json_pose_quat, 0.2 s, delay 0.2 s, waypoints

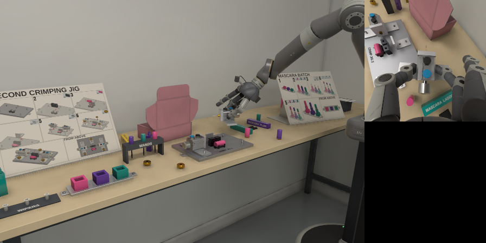R 462 -485 963, 58 -36 -73, -47 -88 6, 36, tips 0 -30 175, 30 98 175, 0 30 177, -30 98 175. Base. Camera 1395 465 1283, -55 -79 -27, -82 57 0
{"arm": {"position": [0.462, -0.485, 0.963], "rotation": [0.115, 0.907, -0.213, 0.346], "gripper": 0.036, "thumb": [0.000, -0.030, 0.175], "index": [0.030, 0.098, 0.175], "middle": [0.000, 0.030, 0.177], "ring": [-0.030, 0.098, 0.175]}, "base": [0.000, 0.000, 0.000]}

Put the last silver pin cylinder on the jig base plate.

{"arm": {"position": [0.479, -0.457, 0.962], "rotation": [0.086, 0.919, -0.139, 0.359], "gripper": 0.021, "thumb": [0.000, 0.011, 0.154], "index": [0.030, 0.099, 0.175], "middle": [0.000, -0.031, 0.140]}, "base": [-0.001, 0.000, 0.000]}
